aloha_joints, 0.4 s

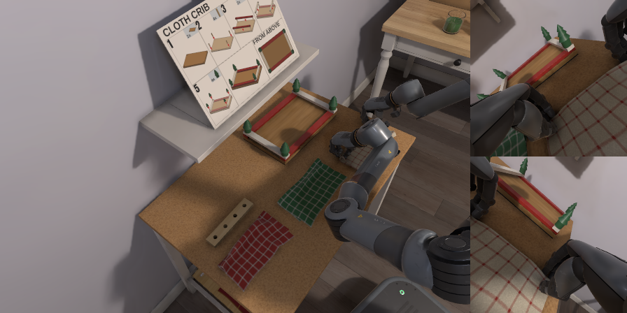R joints 74 76 -110 100 44 -20 65, 612 -308 17, -3 0 -100, 98 21 -3, 9, tips 16 30 124, 24 57 125, 6 55 125, -13 41 66. L joints 56 11 -73 79 21 -82 90, 577 -110 17, -4 -1 -100, -99 -15 4, 9, tips 16 -33 125, 25 -60 125, 6 -58 126, -13 -41 67. Torso joints 644. Base. Camera 106 648 1058, 54 -33 -77, -61 -79 -9
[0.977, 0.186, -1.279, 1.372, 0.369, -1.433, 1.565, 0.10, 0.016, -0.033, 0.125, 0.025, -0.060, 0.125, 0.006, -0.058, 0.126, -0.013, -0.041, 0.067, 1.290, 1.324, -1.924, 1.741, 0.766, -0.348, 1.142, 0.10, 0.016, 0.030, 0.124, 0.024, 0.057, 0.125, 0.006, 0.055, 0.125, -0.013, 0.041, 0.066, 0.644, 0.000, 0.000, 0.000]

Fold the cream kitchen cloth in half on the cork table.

[0.974, 0.184, -1.283, 1.365, 0.370, -1.429, 1.566, 0.00, 0.017, -0.035, 0.123, 0.023, -0.052, 0.125, 0.006, -0.057, 0.124, -0.013, -0.041, 0.067, 1.282, 1.320, -1.920, 1.733, 0.757, -0.343, 1.147, 0.00, 0.017, 0.033, 0.124, 0.023, 0.048, 0.124, 0.006, 0.047, 0.125, -0.013, 0.041, 0.066, 0.644, 0.000, 0.000, 0.000]
